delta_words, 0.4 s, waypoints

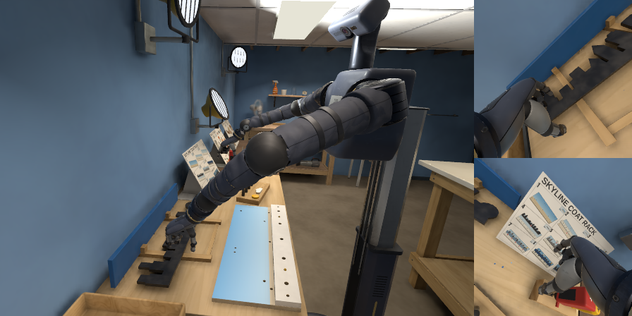R -47 402 1428, 0 100 5, -100 0 8, 56, tips 15 -2 125, 15 94 125, 6 44 74, -10 40 66, -21 39 60. L -175 528 739, 1 100 1, 98 -1 -19, 49, tips 15 -3 124, 15 -91 126, 6 -44 74, -10 -40 66, -21 -39 60. Base. Camera 614, 1 27 96, 100 -4 0

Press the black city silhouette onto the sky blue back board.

R left 42 down 49 near 125 tipnear 1 open 1t500500499i500500500m500500500r500500500l501500500 L left 35 down 16 away 35 tipnear 1 ccw 6 open 3t500502500i500498499m499500500r500500500l500500501 B500500500
